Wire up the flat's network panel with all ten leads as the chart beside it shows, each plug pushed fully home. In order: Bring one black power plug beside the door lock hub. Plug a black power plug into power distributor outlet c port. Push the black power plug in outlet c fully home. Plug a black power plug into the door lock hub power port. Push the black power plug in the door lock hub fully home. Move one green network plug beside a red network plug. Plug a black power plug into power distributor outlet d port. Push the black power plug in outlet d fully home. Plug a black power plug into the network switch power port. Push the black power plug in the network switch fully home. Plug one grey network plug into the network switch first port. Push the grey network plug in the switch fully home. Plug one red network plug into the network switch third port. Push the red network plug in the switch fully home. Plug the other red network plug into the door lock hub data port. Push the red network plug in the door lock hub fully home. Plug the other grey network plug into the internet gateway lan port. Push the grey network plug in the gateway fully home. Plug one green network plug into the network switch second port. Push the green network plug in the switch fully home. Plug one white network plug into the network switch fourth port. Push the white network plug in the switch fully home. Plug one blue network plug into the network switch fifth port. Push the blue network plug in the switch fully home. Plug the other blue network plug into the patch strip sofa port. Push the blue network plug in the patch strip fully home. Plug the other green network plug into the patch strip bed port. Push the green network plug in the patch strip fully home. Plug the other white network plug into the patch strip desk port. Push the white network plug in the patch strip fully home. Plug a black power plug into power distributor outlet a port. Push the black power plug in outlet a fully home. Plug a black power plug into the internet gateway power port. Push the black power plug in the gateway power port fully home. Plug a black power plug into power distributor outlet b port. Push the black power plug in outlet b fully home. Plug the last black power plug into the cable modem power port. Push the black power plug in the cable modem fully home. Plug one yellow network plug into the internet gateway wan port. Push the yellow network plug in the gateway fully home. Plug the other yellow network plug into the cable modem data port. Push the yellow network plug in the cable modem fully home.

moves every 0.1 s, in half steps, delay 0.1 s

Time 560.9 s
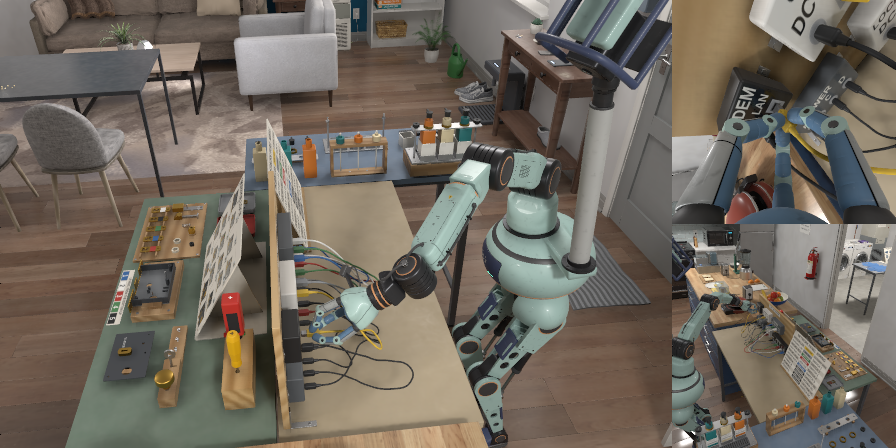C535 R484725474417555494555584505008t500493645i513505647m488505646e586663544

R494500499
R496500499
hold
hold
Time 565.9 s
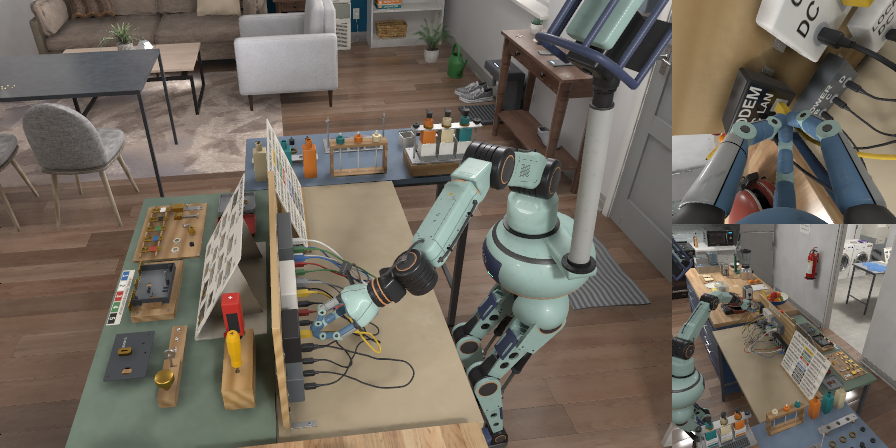C535 R485723474418556494556583505000t500496647i508506648m493506648e586662544

R510498500t500487500i507504499m492503499
R512492500t500488500i508505500m491504500
R512490500
R516488501
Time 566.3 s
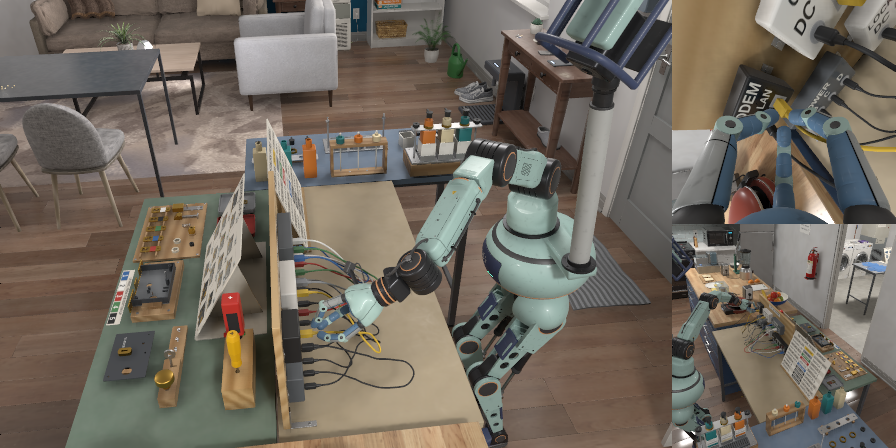C535 R487722474417556494556583505017t500483647i514508647m486508647e587660545

R522484502m499501500
R532480503t500497500i503501500m497502500
R550476506
R568472508t500495500i504502500m495503500
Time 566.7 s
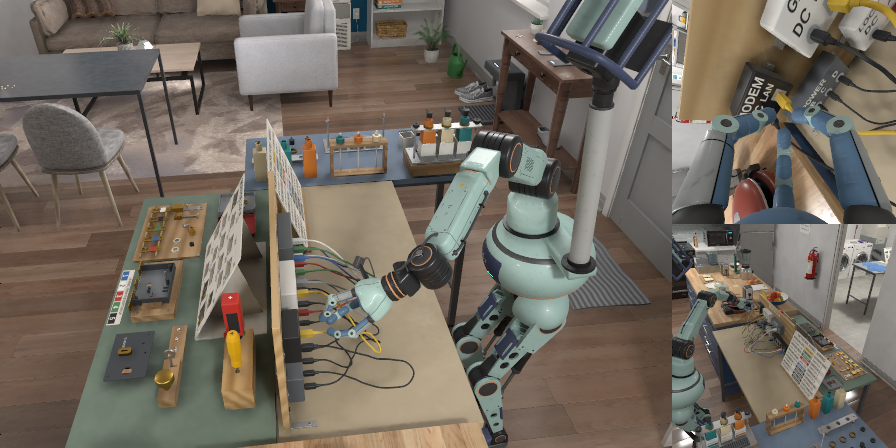C535 R495718475417556494555583505025t500480647i518510647m483510647e592653547

R583474510t500496500i503502500
R593480512t500495500i504503500m496503500
R593488512t500496500i504503500m496502500
R583496512t500495500i505503500m496503500
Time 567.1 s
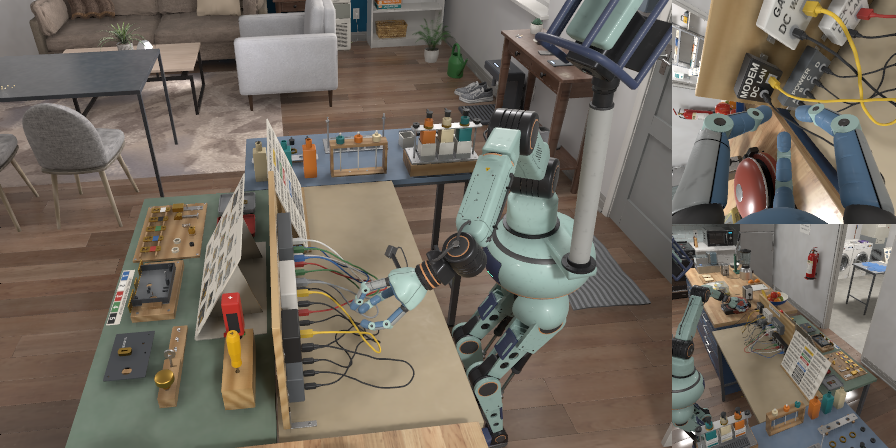C535 R515713477417555493555583505035t500474647i522513647m478513647e602641552

R563500509t500496500i504502500m496502500
R544502505t500497500
R520502503
R506502501
